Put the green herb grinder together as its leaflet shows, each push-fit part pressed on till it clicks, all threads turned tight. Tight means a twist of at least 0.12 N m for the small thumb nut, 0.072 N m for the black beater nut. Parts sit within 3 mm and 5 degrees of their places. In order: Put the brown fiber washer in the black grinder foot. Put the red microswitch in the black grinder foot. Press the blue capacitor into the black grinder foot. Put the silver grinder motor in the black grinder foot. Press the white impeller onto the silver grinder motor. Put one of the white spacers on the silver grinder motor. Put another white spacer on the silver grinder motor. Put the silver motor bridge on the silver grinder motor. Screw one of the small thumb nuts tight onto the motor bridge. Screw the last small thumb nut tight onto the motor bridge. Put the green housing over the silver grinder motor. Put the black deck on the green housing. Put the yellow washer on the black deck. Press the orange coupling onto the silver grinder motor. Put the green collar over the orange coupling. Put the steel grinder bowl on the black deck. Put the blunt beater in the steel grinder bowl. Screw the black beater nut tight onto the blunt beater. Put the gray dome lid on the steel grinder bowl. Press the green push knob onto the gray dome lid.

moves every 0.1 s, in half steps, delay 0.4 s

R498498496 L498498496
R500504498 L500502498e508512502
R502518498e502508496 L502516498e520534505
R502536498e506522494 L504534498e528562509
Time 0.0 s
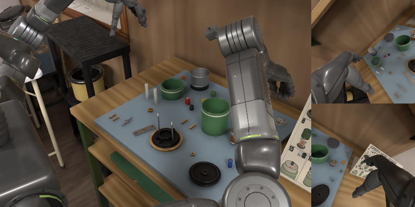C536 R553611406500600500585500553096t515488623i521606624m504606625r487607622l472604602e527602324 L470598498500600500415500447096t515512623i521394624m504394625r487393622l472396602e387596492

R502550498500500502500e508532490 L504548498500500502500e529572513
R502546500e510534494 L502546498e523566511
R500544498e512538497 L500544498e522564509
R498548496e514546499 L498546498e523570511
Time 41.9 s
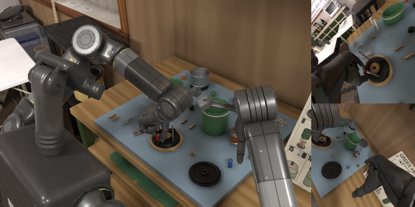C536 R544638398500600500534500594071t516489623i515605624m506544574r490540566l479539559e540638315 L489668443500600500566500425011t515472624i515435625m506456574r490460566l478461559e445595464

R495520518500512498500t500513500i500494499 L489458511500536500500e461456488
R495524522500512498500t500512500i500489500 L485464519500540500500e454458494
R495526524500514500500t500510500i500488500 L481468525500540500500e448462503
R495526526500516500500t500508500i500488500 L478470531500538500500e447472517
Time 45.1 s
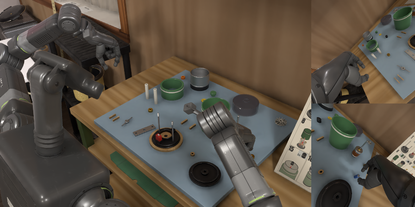C536 R542665416500600500574500567011t515528624i515565625m506544574r490540566l478539559e544645328 L449635505500600499413500451011t515472624i515435625m506456574r490460566l478461559e358622501

R500498496 L502498496
hold
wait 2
R498514498
R498530498
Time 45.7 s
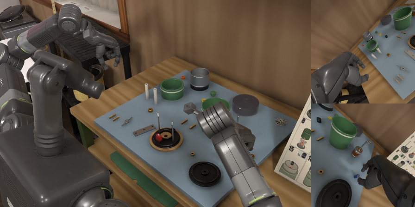C536 R542665416500600500574500567011t515528624i515565625m506544574r490540566l478539559e544645328 L449635504500600500413500451011t515472624i515435625m506456574r490460566l478461559e358622501

R500532498
R500524498
R500512498
R498504498
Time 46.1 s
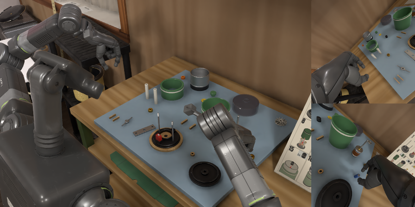C536 R542668416500600500574500567011t515528624i515565625m506544574r490540566l478539559e544646327 L449635504500600500413500451011t515472624i515435625m506456574r490460566l478461559e358622501

hold
hold
hold
hold
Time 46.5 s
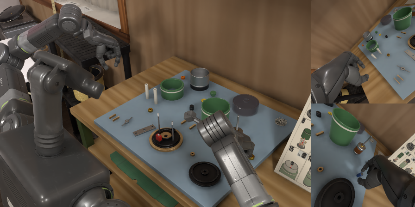C536 R542672416500600500574500567011t515528624i515565625m506544574r490540566l478539559e544648326 L449635504500600500413500451011t515472624i515435625m506456574r490460566l478461559e358622501

hold
Rt500506500i500496500
hold
Rt500505500i500496500
Rt500505500i500496500
Rt500505500i500496500
Rt500501500i500499500
Rt501506498i501494498m500500499r500500499
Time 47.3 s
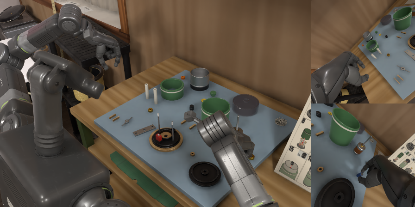C536 R542672416500600500574500567004t515533625i515562625m506543574r490540566l478539559e544648326 L449635504500600500413500451011t515472624i515435625m506456574r490460566l478461559e358622501

Rt501511496i502489496m500500497r500500497l501500497
Rt501514495i502486495
Rm500500497r500500497
Rt501514495i502486495m500500497r500500497l501500498
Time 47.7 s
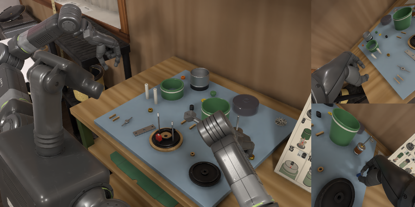C536 R542671416500600500574500567001t515535625i516560626m506544574r490540566l478539559e544648326 L449635504500600500413500451011t515472624i515435625m506456574r490460566l478461559e358622501

Rm500500497r500500497l501500498
Rm500500497r500500497l500500498
Rm500500497r500500497l500500498
hold
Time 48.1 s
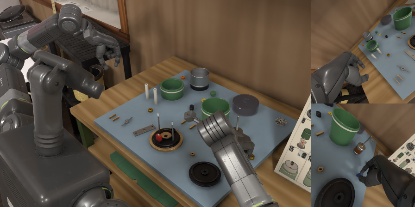C536 R542672416500600500574500567000t515537624i516559625m506544570r490540562l479539556e544648326 L449635504500600500413500451011t515472624i515435625m506456574r490460566l478461559e358622501

R498496498m500500497r500501498l500501498
R498480500500498500500
R496462504500496500500t502514495m500500497
R483450513500492500500m500501498r499501499l500501499
R467446526500488500500
